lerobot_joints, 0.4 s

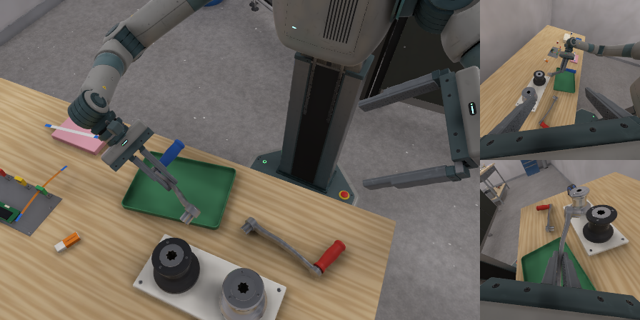R joints 33 46 -33 101 -84 78 -33, 555 -198 120, -2 73 -69, 90 -28 -33, 12. L joints 57 54 -19 121 -68 90 6, 494 211 445, 12 -74 -66, -88 -39 28, 128. Torso joints 771. Camera 935 207 905, -53 -29 -80, -47 88 0
{"right_j1.pos": 32.7, "right_j2.pos": 46.4, "right_j3.pos": -33.4, "right_j4.pos": 100.9, "right_j5.pos": -84.1, "right_j6.pos": 78.5, "right_j7.pos": -32.7, "right_grip.pos": 9, "left_j1.pos": 57.4, "left_j2.pos": 54.1, "left_j3.pos": -19.3, "left_j4.pos": 121.2, "left_j5.pos": -67.5, "left_j6.pos": 89.5, "left_j7.pos": 6.0, "left_grip.pos": 100, "t1.pos": 771.2}

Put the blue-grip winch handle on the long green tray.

{"right_j1.pos": 35.7, "right_j2.pos": 47.7, "right_j3.pos": -38.2, "right_j4.pos": 104.0, "right_j5.pos": -92.2, "right_j6.pos": 82.9, "right_j7.pos": -45.7, "right_grip.pos": 0, "left_j1.pos": 57.3, "left_j2.pos": 54.1, "left_j3.pos": -19.3, "left_j4.pos": 121.2, "left_j5.pos": -67.5, "left_j6.pos": 89.5, "left_j7.pos": 5.9, "left_grip.pos": 100, "t1.pos": 771.3}
